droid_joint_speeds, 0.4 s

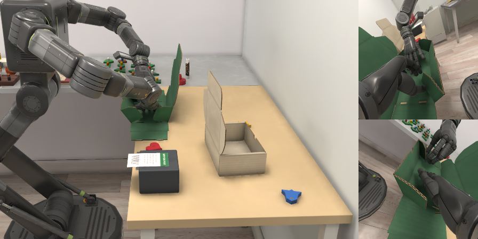R joints 73 47 -102 101 106 -37 -47, 376 -100 785, -9 7 -99, 8 100 6, 29, tips 56 104 75, 27 142 99, 5 154 101, -17 144 98, -40 123 85. L joints 70 50 -97 114 93 -26 -23, 357 48 841, -7 -27 -96, -27 93 -24, 34, tips 15 -19 125, 24 -67 125, 6 -67 125, -10 -40 66, -21 -39 60. Torso joints 297. Base. Camera 428 -1575 1455, 5 91 -40, 100 -5 1

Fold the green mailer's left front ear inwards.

[0.00, 0.00, 0.00, 0.00, 0.00, 0.00, 0.00, 0.73, 0.000, 0.000, 0.000, 0.000, 0.000, 0.000, -0.001, -0.003, 0.001, 0.000, 0.000, 0.000, 0.000, 0.000, 0.000, -0.05, 0.23, 0.01, 0.21, -0.99, 0.10, 0.99, 0.72, 0.002, -0.012, 0.000, 0.000, 0.000, 0.000, 0.000, 0.000, 0.000, 0.000, 0.000, 0.000, 0.000, 0.000, 0.000, 0.000, 0.000, 0.000, 0.000]
